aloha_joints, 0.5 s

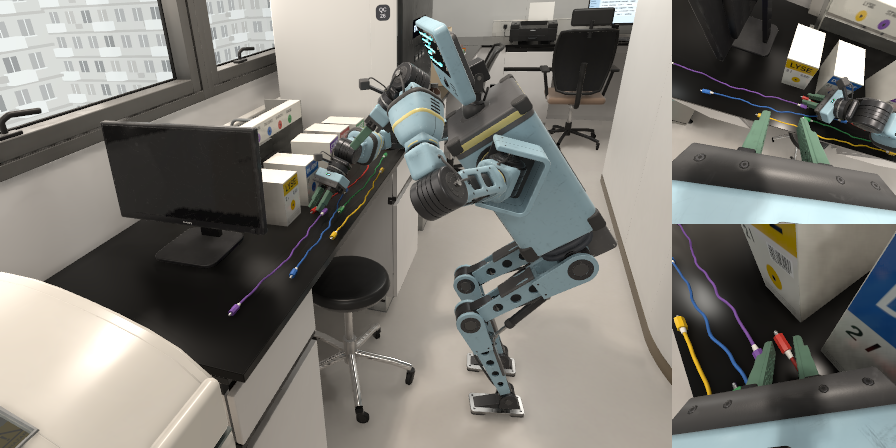R joints 118 0 -79 74 63 -55 22, 628 177 866, 43 58 -70, 80 -59 0, 27. L joints 140 61 -52 122 89 -106 53, 467 297 1117, 66 -5 -75, -8 -100 0, 38. Torso joints 275. Base. Camera 266 1514 1504, 20 -87 -45, -98 -19 -6
[2.451, 1.072, -0.903, 2.132, 1.551, -1.858, 0.932, 0.35, 2.052, 0.003, -1.379, 1.285, 1.104, -0.960, 0.391, 0.24, 0.275, 0.000, 0.000, 0.000]

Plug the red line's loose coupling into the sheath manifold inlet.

[2.451, 1.072, -0.903, 2.132, 1.551, -1.858, 0.932, 0.35, 2.053, -0.012, -1.378, 1.263, 1.107, -0.957, 0.382, 0.00, 0.275, 0.000, 0.000, 0.000]
